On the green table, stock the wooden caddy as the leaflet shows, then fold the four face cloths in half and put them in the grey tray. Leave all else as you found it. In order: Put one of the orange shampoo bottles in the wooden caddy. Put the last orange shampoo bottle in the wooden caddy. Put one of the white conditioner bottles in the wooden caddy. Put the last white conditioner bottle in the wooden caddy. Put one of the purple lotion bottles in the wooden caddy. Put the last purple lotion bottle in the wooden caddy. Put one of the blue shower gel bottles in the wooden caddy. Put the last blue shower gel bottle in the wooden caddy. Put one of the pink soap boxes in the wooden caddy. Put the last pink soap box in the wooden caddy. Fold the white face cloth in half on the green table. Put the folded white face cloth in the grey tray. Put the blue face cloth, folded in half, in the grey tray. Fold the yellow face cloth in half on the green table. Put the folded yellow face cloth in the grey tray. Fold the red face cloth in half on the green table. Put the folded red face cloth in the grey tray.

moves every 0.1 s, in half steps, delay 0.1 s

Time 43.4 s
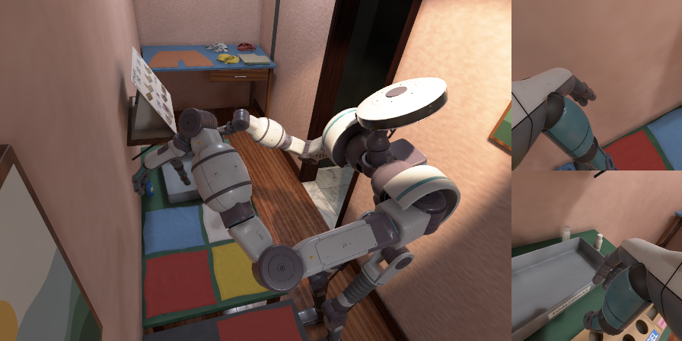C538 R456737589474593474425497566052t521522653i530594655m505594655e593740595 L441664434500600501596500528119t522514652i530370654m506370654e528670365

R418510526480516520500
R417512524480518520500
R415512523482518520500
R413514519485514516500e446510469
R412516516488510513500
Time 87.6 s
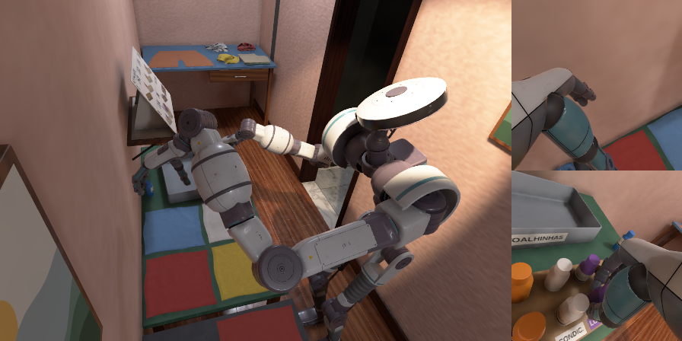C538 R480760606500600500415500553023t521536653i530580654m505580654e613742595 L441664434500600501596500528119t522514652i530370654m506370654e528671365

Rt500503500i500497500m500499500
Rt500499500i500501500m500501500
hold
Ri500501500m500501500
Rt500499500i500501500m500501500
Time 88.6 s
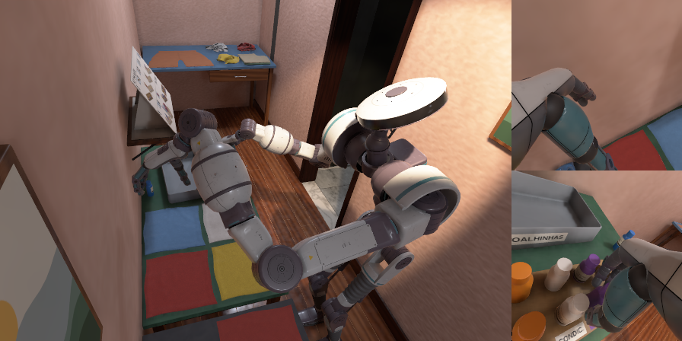C538 R480760606500600500415500553041t521527653i530588655m505589654e613742595 L441664434500600501596500528119t522514652i530370654m506370654e528671365

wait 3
R500490500t500497500i500503500m501503500
R500478500t500496500i500504500
R500458500m500503500
R500440500
R500422500
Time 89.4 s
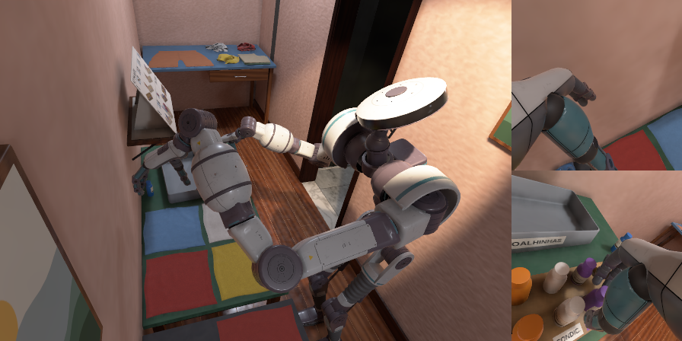C538 R480755606500600500415499553049t521523653i530593655m506593654e611740596 L441664434500600501596500528119t522514652i530370654m506370654e528671365

R497416497498500501500e472470528
R484426485493504505500
R471444473489510510500
R458472460486514514500
R448494453483516517500
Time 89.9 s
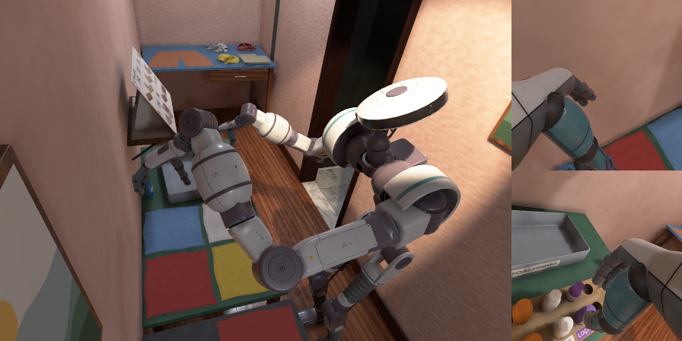C538 R477736603495600496417498556050t521523653i530593655m506594654e603736600 L441664434500600501596500528119t522514652i530370654m506370654e528671365

R447506449482516520500
R446506447480518520500
R446506447480518520500
R447508449482518520500
R447508449482518520500
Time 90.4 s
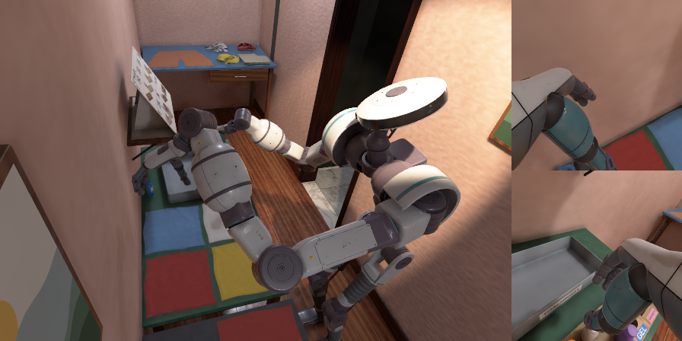C538 R462735589476595481428496569050t521523653i530593655m506594654e592746589 L441664434500600501596500528119t522514652i530370654m506370654e528671365

R446508447480518520500
R446508447480518522500
R446510446482516521500e471536434
R441510445484516519500e467532435
R436512447485514516500
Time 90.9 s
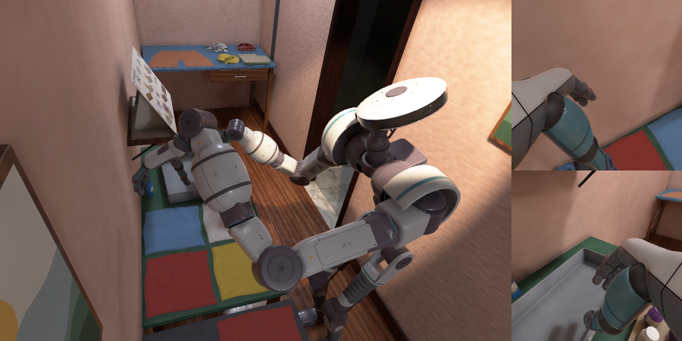C538 R446737574456585470441497580050t521523653i530593655m506594654e584756572 L441664434500600501596500528119t522514652i530370654m506370654e528671365

R429516447488510513500
R428520450493508509500
R425522453
R424522456
R425522458e446490469
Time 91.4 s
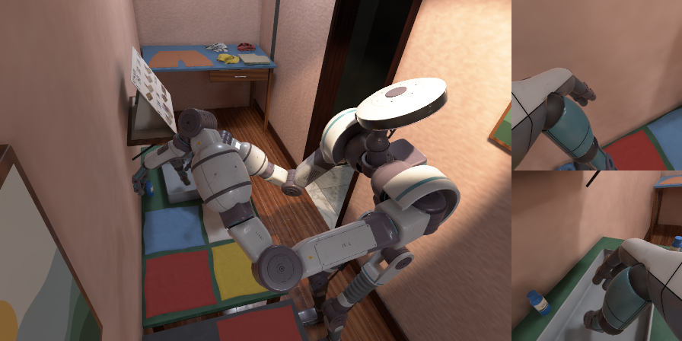C538 R427741560445577467448500585050t521523653i530593655m506594654e570760556 L441664434500600501596500528119t522514652i530370654m506370654e528671365

R425522459e446488471
R427522459e448488468
R430522460e449488466
R438518465e456486467
R446516471e462488473
